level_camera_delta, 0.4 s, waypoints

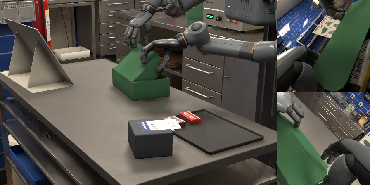R 3 382 1920, -1 100 0, -75 -1 -67, 60, tips 17 8 124, 27 85 124, 6 85 124, -16 85 121. L 47 429 1729, -48 86 -18, 87 44 -23, 49, tips 15 -14 123, 27 -79 124, 6 -79 124, -15 -73 121. Base. Camera 1404, 0 30 95, 100 1 0

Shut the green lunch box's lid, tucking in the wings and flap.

R518512444504501492501t500500500i500500500m500500500r500500500 L500502499500500500497t501500500i500502500m500500500r500500500 B500500500
